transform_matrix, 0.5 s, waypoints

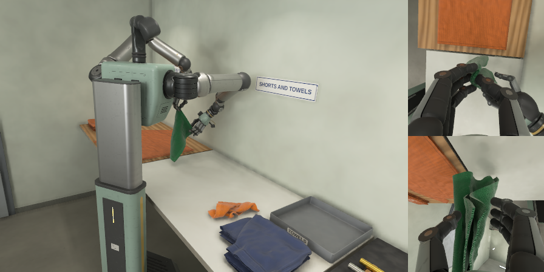R 540 -67 238, -25 66 -71, -80 -55 -24, 55, tips 0 -37 145, 23 35 147, 0 36 147, -23 35 147. L 499 15 383, 19 29 -94, 84 -55 1, 3, tips 0 7 143, 23 -6 144, 0 -13 147, -23 -4 144. Base. Camera -1009 -755 722, 89 35 -30, 37 -93 5
right matrix: 0.547 -0.800 -0.248 0.540 -0.507 -0.552 0.662 -0.067 -0.666 -0.237 -0.707 0.238; gripper: 0.055; thumb: 0.000 -0.037 0.145; index: 0.023 0.035 0.147; middle: 0.000 0.036 0.147; ring: -0.023 0.035 0.147
left matrix: 0.512 0.837 0.195 0.499 0.787 -0.548 0.285 0.015 0.345 0.007 -0.939 0.383; gripper: 0.003; thumb: 0.000 0.007 0.143; index: 0.023 -0.006 0.144; middle: 0.000 -0.013 0.147; ring: -0.023 -0.004 0.144
base: 0.000 0.000 0.000

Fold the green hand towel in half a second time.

right matrix: 0.599 -0.732 -0.324 0.542 -0.469 -0.649 0.599 -0.056 -0.649 -0.207 -0.732 0.233; gripper: 0.048; thumb: 0.000 -0.033 0.145; index: 0.023 0.032 0.147; middle: 0.000 0.032 0.147; ring: -0.023 0.032 0.147
left matrix: 0.513 0.836 0.195 0.499 0.786 -0.548 0.285 0.015 0.345 0.007 -0.939 0.383; gripper: 0.000; thumb: 0.000 -0.001 0.139; index: 0.023 -0.005 0.144; middle: 0.000 -0.004 0.144; ring: -0.023 -0.003 0.144
